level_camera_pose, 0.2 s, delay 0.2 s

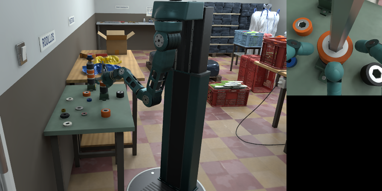R -256 532 1578, -36 64 68, 93 30 20, 58, tips 0 -44 145, 40 23 153, 19 -11 99. Base. Camera 636, 1 36 93, 100 -2 0
R436633645464564568593530520058t500500500i500500500m500500500 B500500500

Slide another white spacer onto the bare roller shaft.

R441627633464565567593530521059i499500500m500501501
